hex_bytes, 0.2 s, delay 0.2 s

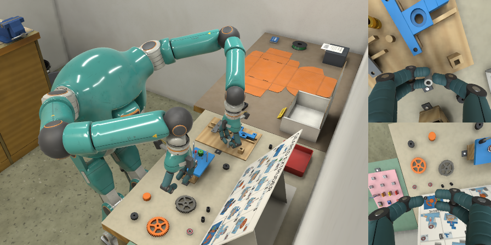R -13 730 606, 0 100 1, 61 0 79, 18, tips 0 -18 129, 12 17 130, -12 17 130. L 187 906 963, 0 100 -1, 49 -1 -87, 4, tips 0 12 129, 12 -8 130, -12 -9 131. Base. Camera 1783, 0 64 77, 100 -1 0

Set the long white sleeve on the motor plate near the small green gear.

800800800800800800DBC8008008008008008008008008007498536A07FD7FF870FFB800800800800800800800800800800800800
